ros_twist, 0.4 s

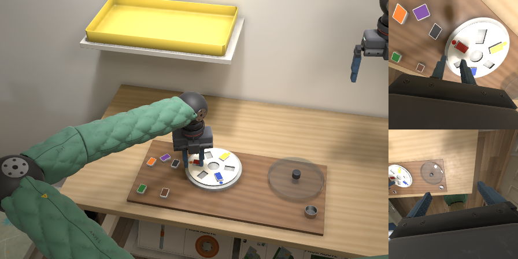R 739 -114 386, 0 0 -100, 0 -100 0, 110. L 731 350 70, 0 -1 -100, 16 -99 1, 33. Camera -256 251 1096, 74 7 -67, 7 -100 -2

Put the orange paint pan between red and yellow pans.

right_twist: {linear: {x: 0.001, y: -0.001, z: -0.001}, angular: {x: 0.00, y: 0.00, z: 0.00}}
right_gripper: {position: 0.110}
left_twist: {linear: {x: 0.068, y: 0.225, z: -0.002}, angular: {x: 0.00, y: 0.01, z: -0.80}}
left_gripper: {position: 0.033}
